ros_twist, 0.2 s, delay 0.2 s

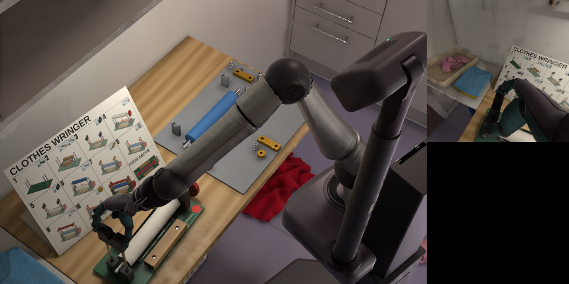R 337 558 224, -14 41 -90, 94 33 0, 70, tips 15 4 124, 23 89 125, 6 89 125, -10 43 56, -22 42 51. Base. Camera -411 837 1534, 49 -39 -78, -62 -78 0

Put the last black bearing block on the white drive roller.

twist: {linear: {x: 0.001, y: 0.001, z: -0.023}, angular: {x: 0.00, y: 0.00, z: 0.00}}
gripper: {position: 0.056}
thumb: {thumb_x: -0.006, thumb_y: -0.001, thumb_z: 0.000}
index: {index_x: 0.000, index_y: 0.000, index_z: 0.000}
middle: {middle_x: 0.000, middle_y: 0.000, middle_z: 0.000}
ring: {ring_x: 0.000, ring_y: 0.000, ring_z: 0.000}
little: {little_x: 0.000, little_y: 0.000, little_z: 0.000}
cmd_vel: {linear: {x: 0.000, y: 0.000}, angular: {z: 0.00}}
